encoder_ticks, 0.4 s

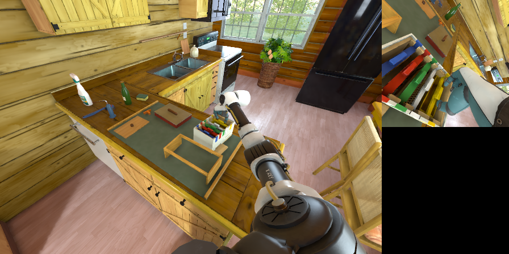R joints 36 46 62 45 -65 -37, 531 -624 972, 3 -26 -96, 98 17 -2, 26, tips 15 18 124, 15 75 125, 6 44 74, -10 40 66, -22 39 59. Torso joints 406. Base. Head -36 40. Camera 65 -57 1518, 61 -45 -65, -59 -81 0
2452,2574,2751,2559,1303,1631,26,15,18,124,15,75,125,6,44,74,-10,40,66,-22,39,59,406,0,0,2048,1636,2504

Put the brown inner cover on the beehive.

2466,2592,2785,2563,1260,1652,18,15,25,123,15,68,124,6,43,73,-10,40,65,-21,39,58,406,0,0,2048,1638,2504
